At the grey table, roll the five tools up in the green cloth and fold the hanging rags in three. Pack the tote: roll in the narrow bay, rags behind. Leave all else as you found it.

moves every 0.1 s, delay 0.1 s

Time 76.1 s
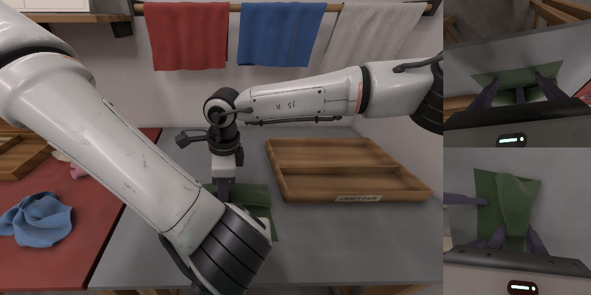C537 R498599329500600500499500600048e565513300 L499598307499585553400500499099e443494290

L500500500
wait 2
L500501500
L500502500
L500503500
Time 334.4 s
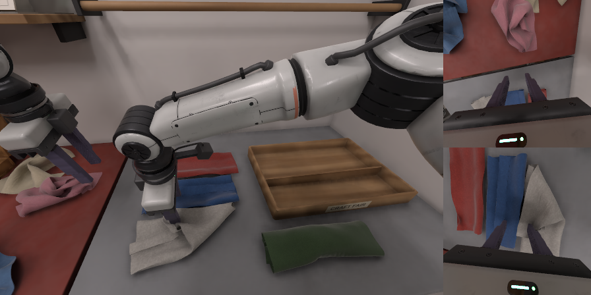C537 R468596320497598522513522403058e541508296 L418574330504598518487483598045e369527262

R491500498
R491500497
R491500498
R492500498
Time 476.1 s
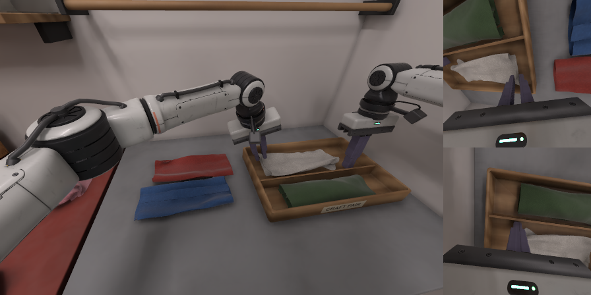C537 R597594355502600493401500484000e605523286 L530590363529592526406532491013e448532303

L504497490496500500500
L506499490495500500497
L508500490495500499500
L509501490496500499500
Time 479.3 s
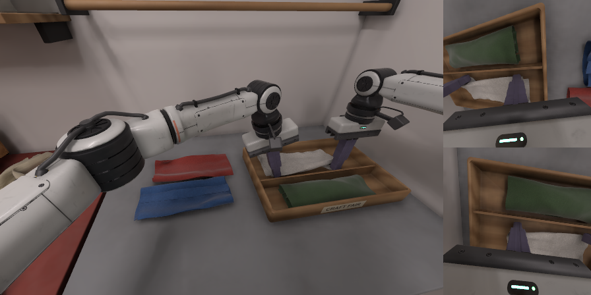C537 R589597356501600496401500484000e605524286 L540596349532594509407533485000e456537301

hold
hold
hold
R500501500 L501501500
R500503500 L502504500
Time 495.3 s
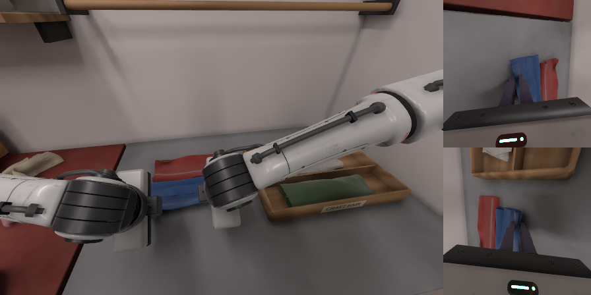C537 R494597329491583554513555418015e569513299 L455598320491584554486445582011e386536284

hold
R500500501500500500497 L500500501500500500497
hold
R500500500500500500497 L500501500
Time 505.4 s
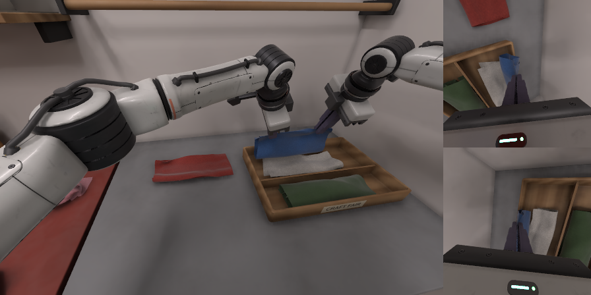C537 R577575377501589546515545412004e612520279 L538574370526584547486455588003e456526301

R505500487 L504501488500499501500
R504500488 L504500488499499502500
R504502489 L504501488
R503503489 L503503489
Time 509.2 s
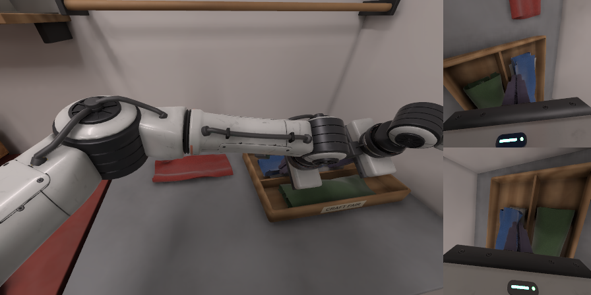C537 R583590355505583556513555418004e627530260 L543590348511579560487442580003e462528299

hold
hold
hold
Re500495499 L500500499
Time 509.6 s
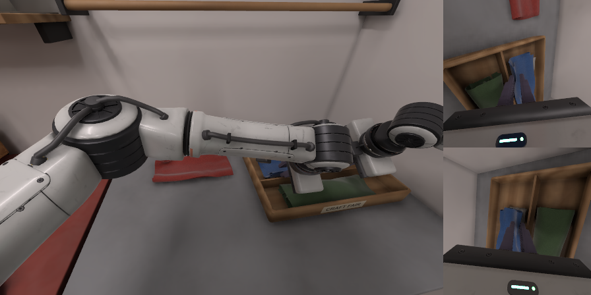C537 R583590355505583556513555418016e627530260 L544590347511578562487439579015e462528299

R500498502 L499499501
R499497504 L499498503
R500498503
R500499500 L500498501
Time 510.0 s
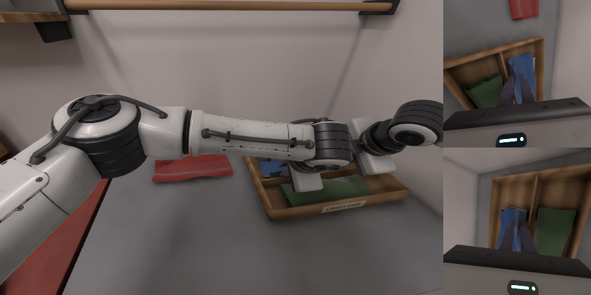C537 R583589356505582556513555418016e627528260 L543589348511578562487440579016e462528299

R500497498 L500496498
R500493496 L499494496
R500491494 L499492494
R499491493 L498491493
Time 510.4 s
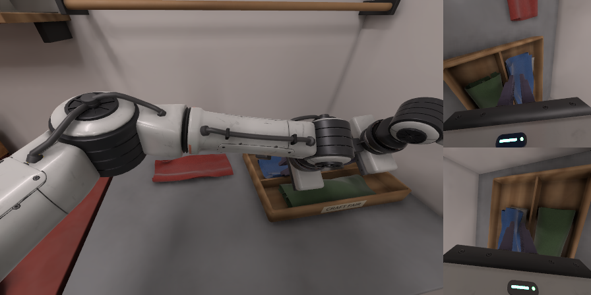C537 R583587355505582556513555418016e627527259 L543587347511578561487440579016e461526299

R499490493 L498491492
R499489494499500500507 L499490493499500500507e498491499
R497488498495499500500 L497488498495500499500
R494487502491499500514 L494487503491500498514
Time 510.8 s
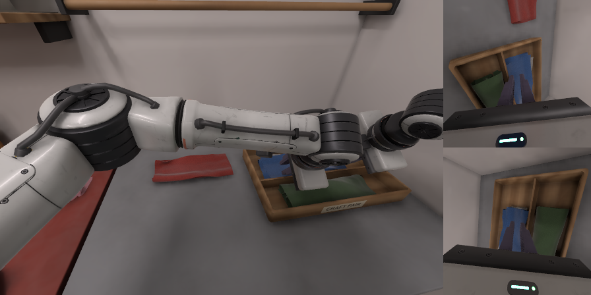C537 R582583352505583556513555418016e628527258 L542583344511578561487440579016e460524299

R493487504490499500500 L492487505489500498500
R493488503490499500500 L493488505490500499500
R496492502 L496493503494500499500
R499497501498500500500 L499498501
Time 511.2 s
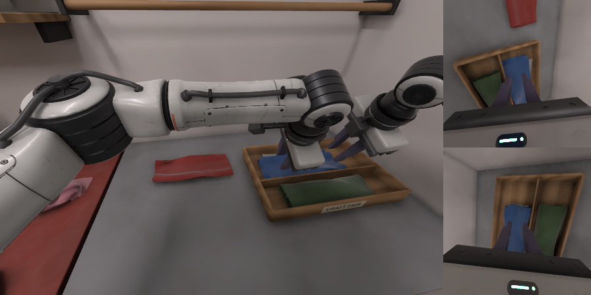C537 R580578354504590544515543411030e623522265 L540578346513586549486452587030e457522300

hold
L501500500500500500500
hold
hold
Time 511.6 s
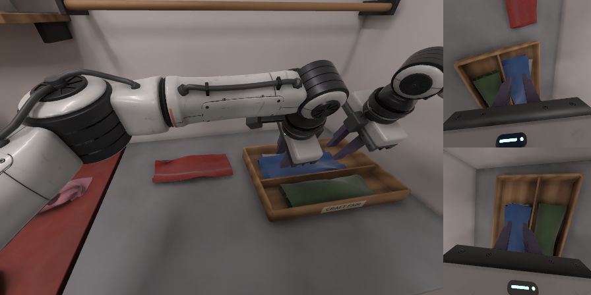C537 R579577354504591542515541410030e622521266 L539577346513587547486454588030e457522300

hold
R491499500499500500506 L492499500499499501506
R482498501497500501516 L482498501497499501517
R473496502496499501500 L472497502495499501500
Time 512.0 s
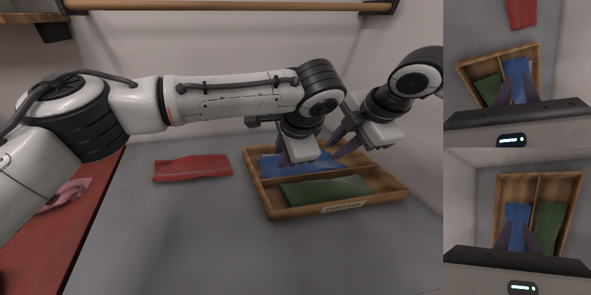C537 R575577354504591540515539409030e620520269 L536576346512588546485456589042e454522300

R467496503496499500527 L466498503495499502515
R464497503496500500500 L465499503495499502500e473496503
R463497503496500501520 L464499503494499502510
R464498502496499501500e476489520 L464499502495498502500
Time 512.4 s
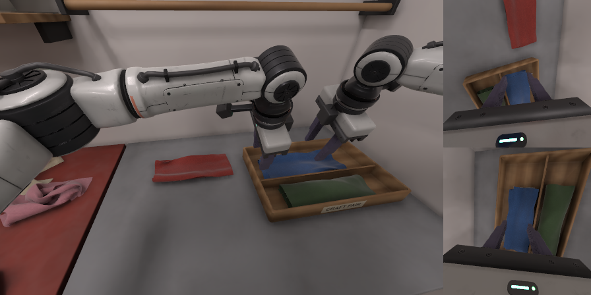C537 R560575355503594534515534407066e611517279 L521576347509592539485463592067e442521302

R464499502496499501511 L465499502495498502511
R463499503497499501500 L464500503495499502500
R463501503497500502510 L464501503496499502510
R464502503498500502500 L464502503497499502500
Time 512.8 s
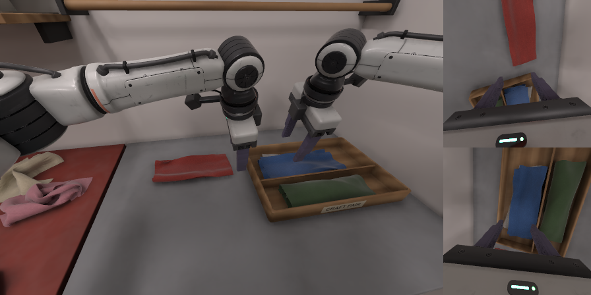C537 R546575356501595530516529406087e603514285 L507576348507594533484468593087e433522302

R465502502498499501511 L465502503496499502511
R464502503498499501500e473497514 L465503503496499503500
R464503503498500502510e473498513 L465504503497499503510
R464504503498500502500e473500512 L465504503497499502500
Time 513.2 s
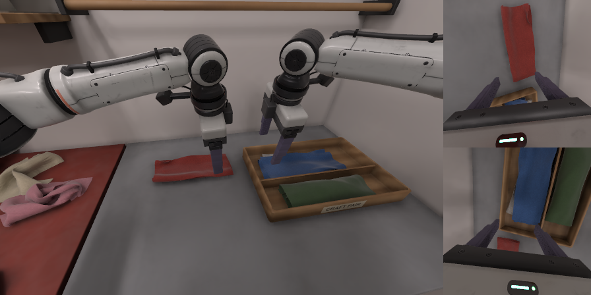C537 R530576357499596526515526405107e591514292 L491577350503596529484472595108e422523301

R464505503498499502508 L465505504497500502507
R464506503 L465506504497500502500e478500493
R465506503498500501504 L465507503497499502504
R465507503498500501500 L465507504497499502500
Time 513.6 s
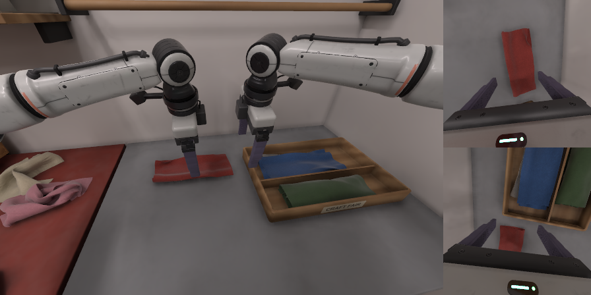C537 R514578358497597523516524404120e578514297 L475579351501597524484476596120e412524298

R466511504498499501500 L466510505496499502500
R470516504498499500500 L469515505497499502500
R474522504498500500500 L473520504497500502500
R480524503499500500500e477510504 L479522504498500501500
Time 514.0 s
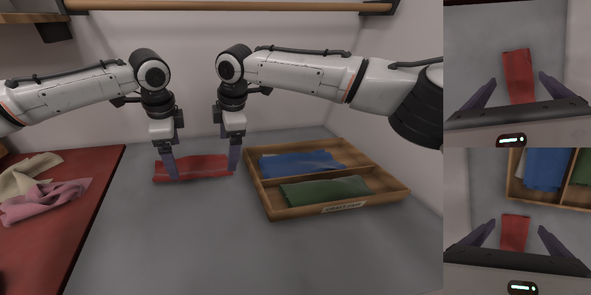C537 R500584360497598519516519403120e564518301 L461585353498598520484480597120e404527295

R486524503499500500500 L484522503
R491519502499500500500 L489518502499500501500
R494514501 L493513502
R497507501 L497506501
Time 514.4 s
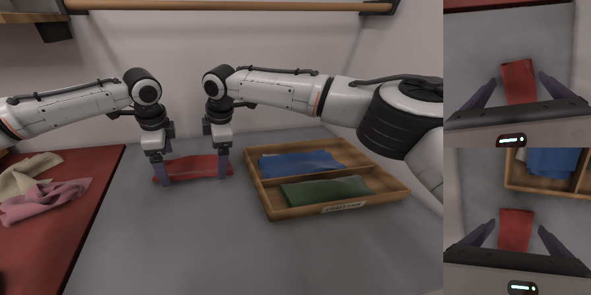C537 R495593361497598517516517403120e555523303 L455593354497598517484482597120e400531294

hold
R500500500 L500500500
hold
L500501501
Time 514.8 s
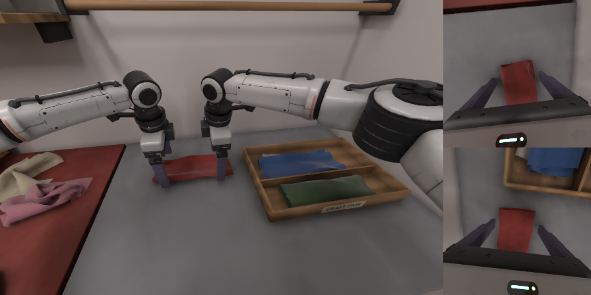C537 R494595361497598517516518403120e555525303 L454594354497598517484482597120e399532294

R500503502 L500504503499500499500
R499506504 L500507506
R499506504 L500506506
R500504504 L499504505
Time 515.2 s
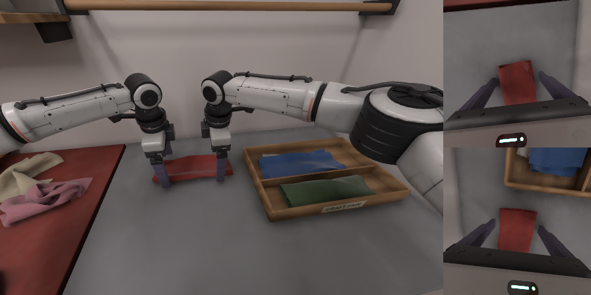C537 R494596362497598517516518403120e554526303 L454596356497599516484484597120e400533294

R500502505 L499502504
R499501505 L499500505
R499500505 L499499505
R499499505 L500499505
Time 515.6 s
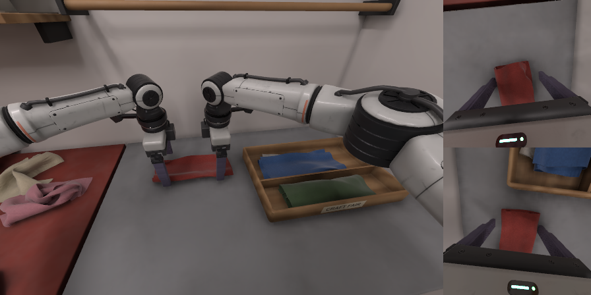C537 R493597364497598517516517403120e552527303 L454597358497599516484484597120e401534295

R499497504 L500497504501500500500
R500495503502500500496 L499495503503500500496
R500492501505500501500 L499493501505500501500
R500491500507500501500 L500492499506500501500e492492495
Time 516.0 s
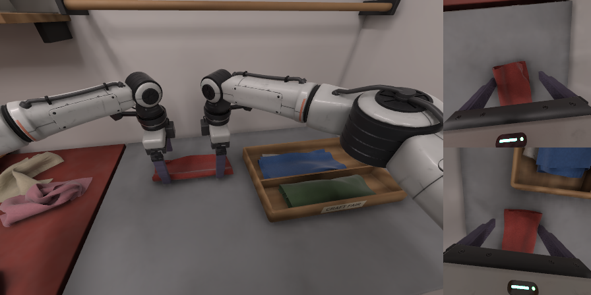C537 R493596366497598519516520403120e551527303 L453596360497598519484481597120e401533295

R501492499507500501500 L501492498507500501496
R501494498508500501496 L500494498509500502500
R500497496510500502500 L501497496510500502496
R501499493511500502496e520489497 L501499494510500502500
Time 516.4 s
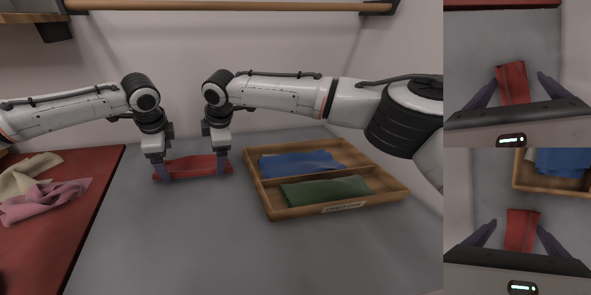C537 R493592365495595532515532406112e558523303 L454593359495595531484468594109e398531293

R501500493511500502500e518489496 L501501494511500502496
R501501494510500502496 L501502494511500501500
R501503495509500502500 L501503494510500501496
R501504495509500501496 L500504494509500502500
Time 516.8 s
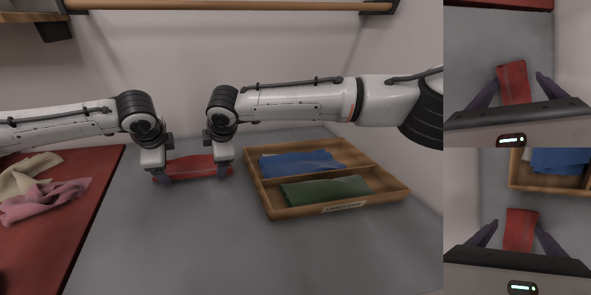C537 R494592362492588547514547413104e566519301 L454592356493588547485453587101e393531290

R501506495508500501500 L500506495507500502496
R501508495506500501496 L501510495505500501500
R500510496 L500510497502500500496
R500510499499500500496
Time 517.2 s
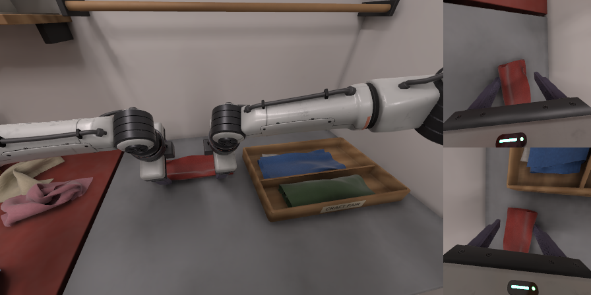C536 R494592361491581558513558420094e569517301 L454592355491582557486442580090e391532289

L500510500499500500496
R500509501500500500496
L500508502500500500496
R499507502500500500496
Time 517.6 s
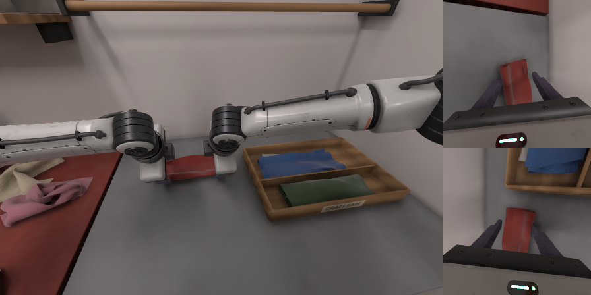C536 R494592360491582557513558419085e570518301 L454593354491582556486443581081e391533289

L499507503500500500496
R499506503500500500496
L499506503501500500496
R500505503501500500496
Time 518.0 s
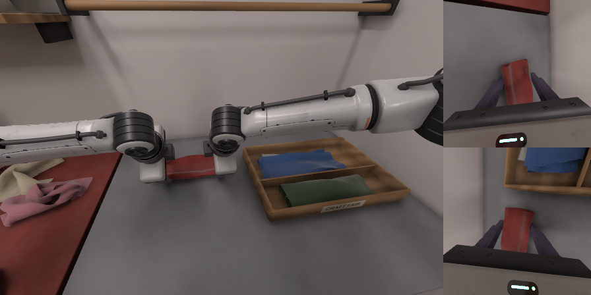C536 R494593360491582556513557419076e569518301 L455593354491582556486443581072e391533289

L499504503500500500496
R500503503501500500496
L499503503501500500496
R499502503501500500496
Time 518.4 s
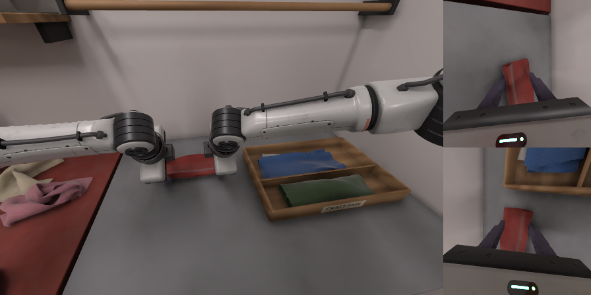C536 R494594360491582556513557419068e569518301 L454594354491583556486444582064e391533288

L500502502501500500496
R499501501500500501496
L500501501500500500496
R500500501500500500496
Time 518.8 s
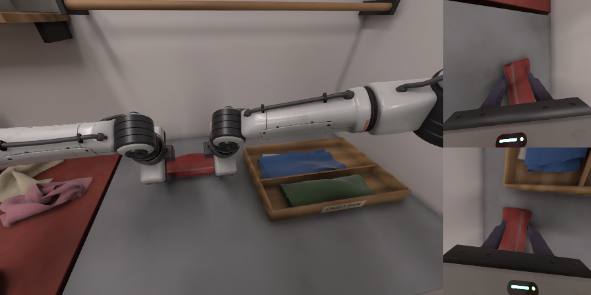C537 R494594360490582556513557419060e569518301 L454594354491582556486443581056e391533288

L500500500500500500496
R500500500501500500496 L500500500
hold
R500500500500500500500
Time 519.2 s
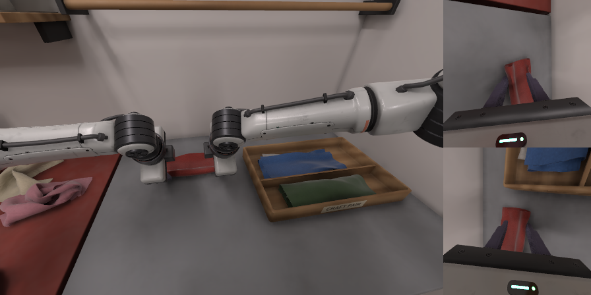C537 R494594360491582557513558419052e570518301 L454594354491582556486443581052e391533288

R500500501500500500518 L500500500500500500496
R500499502497500499500 L500501499
R499498503494500499533 L500503498500500501496
R498497503491500499500e493499501 L500505497
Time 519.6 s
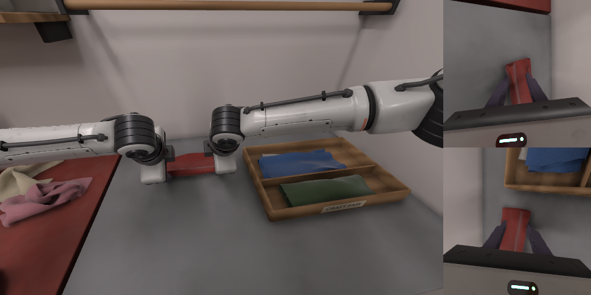C537 R494593361491584553513554417079e569518301 L454595354491582556487443581044e391533288

R499500501489500499521 L501504496499500500496
R500500504489500498500 L501505495
R499503505489500498500 L501505494498500499496
R499504505489500498500 L501507493
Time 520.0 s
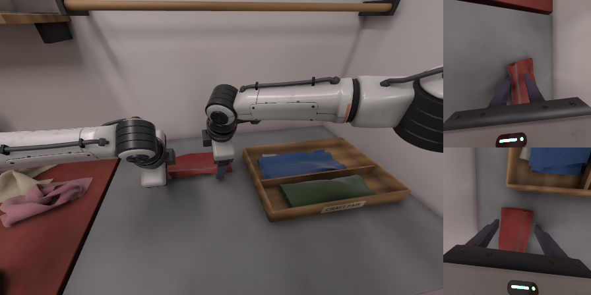C537 R494594363494592538515539409100e563520302 L455596352491583555486444582035e391534288

R499505503489500498500 L501507493498500500496
R500505502490500498500 L502508492
R500505502491500499500 L501507493498501500496
R500505502493500499500 L502508492
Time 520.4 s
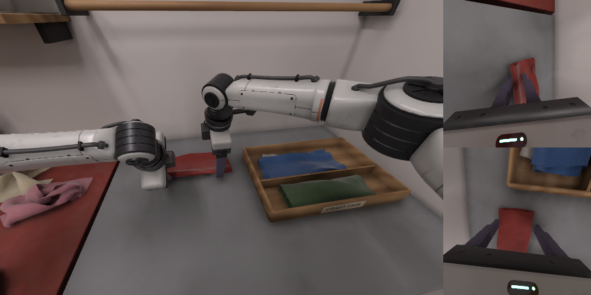C537 R494596364496597524516525404100e557524303 L455597351491583555486444582024e391534288

R500504502495500499500 L501506495498500500496
R499502501497500500500
R500501500499500500500 L501505497498500500496
R500500500
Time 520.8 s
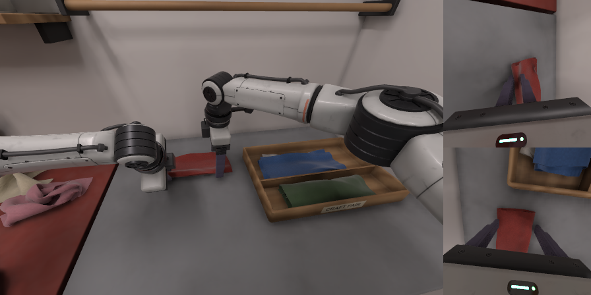C537 R493597364496598517516517403100e552527303 L455598350491583555486444582015e391535288

L500504499498501500496
hold
L500502500499500500497
hold
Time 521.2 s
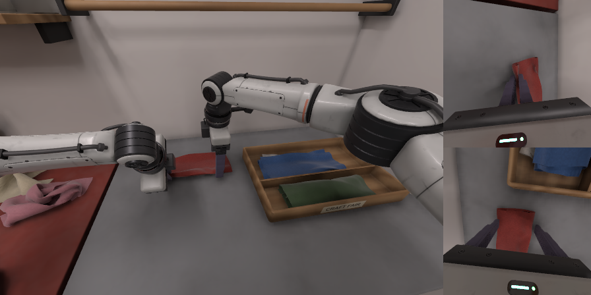C537 R493597364497598517516518403100e552526303 L455598349491584554487445583006e390535288

L500501501500500500497
hold
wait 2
R500501501
R500502502 L500501500500500500506
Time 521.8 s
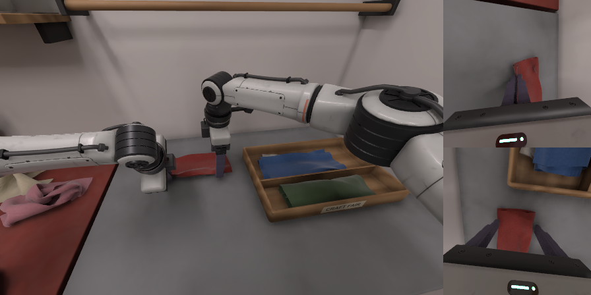C537 R493597364497598518516518403100e552526303 L455598350491584554487445583004e391535288

R500502503
R500501504500500499500
R499500505
R499500505
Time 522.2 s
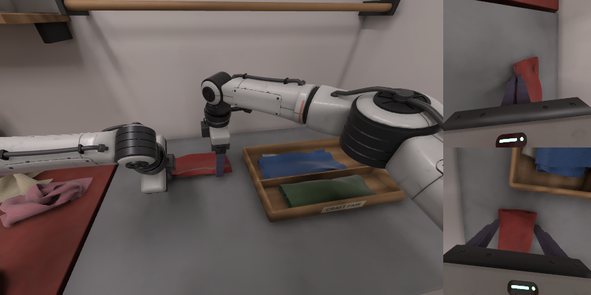C537 R493597366498598517516518403100e550527303 L455598350491584554487445582005e391535288

R499499504
R499497503
R499495503502500501500
R499494502504500501500
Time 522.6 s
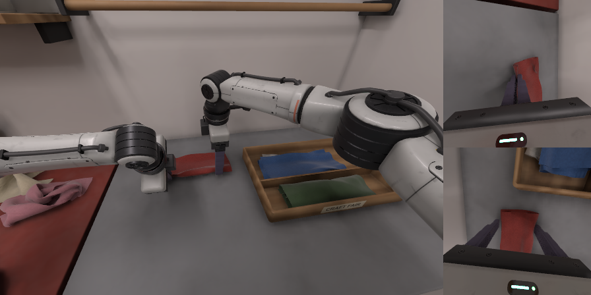C537 R493596367497598518516519403100e549527303 L455598350491584554487445582005e391535288

R500493503505500501500e510490499
R500493503506500501500
R500493503507500501500
R500494503506500501500
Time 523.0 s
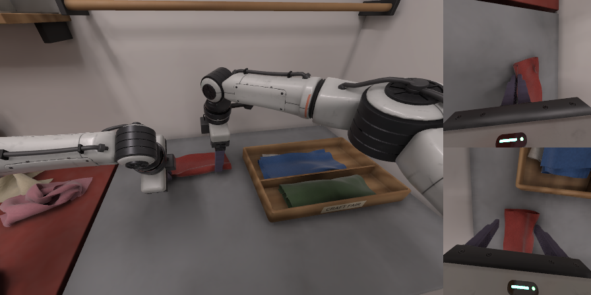C537 R493593369496596527516528405100e554523303 L455598350491584554487445582005e391535288

R500497501503500501500
hold
hold
R499500500
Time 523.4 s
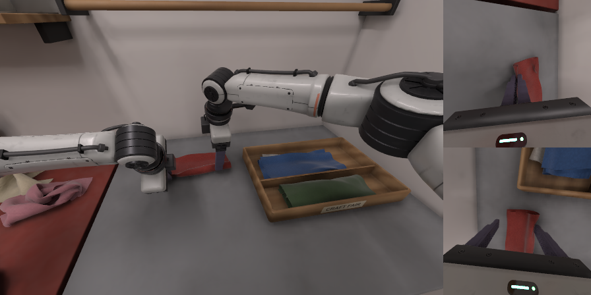C537 R493592369495595530515531406100e555522302 L455598350491584554487445582005e391535288

R499500500501500500496
R499499500503500500500
R499498501504500500500
R500499499505500500496
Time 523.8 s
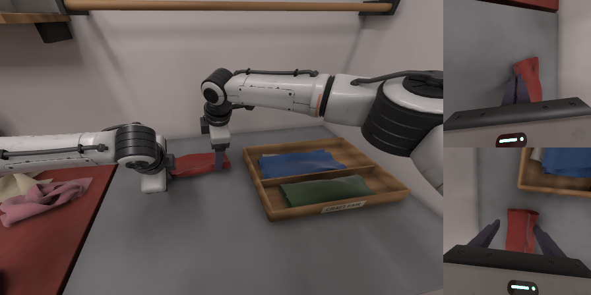C537 R492592369495594533515533407096e556522302 L455598350491584554487445582005e391535288

R501500497505500501500
R501501497505500501496
R501501497506500501500
R500501496506500501496 L499501500
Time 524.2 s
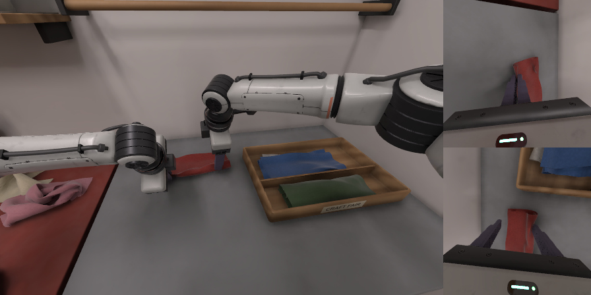C537 R493592368494591542515542411087e561520302 L455598350491584554487445582005e391535288

R501501496505500501500
R501502496505500501496
R500502496505500501500
R501502497505500501496
